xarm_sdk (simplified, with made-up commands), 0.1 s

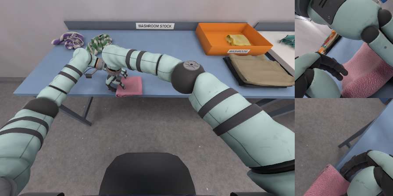R 514 160 834, 0 -36 -93, 0 93 -36, 46, tips 13 10 104, 18 69 105, 3 69 105. L 595 158 834, 0 -36 -93, 0 93 -36, 47, tips 13 -10 104, 18 -69 106, 3 -69 105. Base. Head 0 46. Camera 184 2 1274, 52 0 -85, 0 -100 0
right.set_servo_cartesian([514.1, 159.6, 833.6, -159.1, 0.0, 179.9])
right.set_gripper_position(487)
right.move_thumb(12.8, 10.0, 104.3)
right.move_index(17.7, 68.9, 105.0)
right.move_middle(3.5, 68.6, 105.5)
left.set_servo_cartesian([595.4, 158.3, 834.1, -159.2, 0.3, 179.9])
left.set_gripper_position(493)
left.move_thumb(12.6, -9.6, 104.2)
left.move_index(17.5, -68.8, 105.5)
left.move_middle(3.2, -69.1, 104.9)
base.move(0.0, 0.0, 0.0)
head.move(-0.1, 45.9)

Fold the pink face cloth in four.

right.set_servo_cartesian([514.7, 159.3, 828.7, -160.0, -0.1, 179.8])
right.set_gripper_position(485)
right.move_thumb(12.4, 9.7, 104.6)
right.move_index(17.8, 69.2, 105.1)
right.move_middle(3.5, 68.4, 105.4)
left.set_servo_cartesian([595.5, 157.6, 828.9, -160.0, 0.1, 179.9])
left.set_gripper_position(492)
left.move_thumb(12.7, -9.7, 104.2)
left.move_index(17.4, -68.7, 105.6)
left.move_middle(3.2, -69.0, 105.0)
base.move(-0.1, 0.0, 0.0)
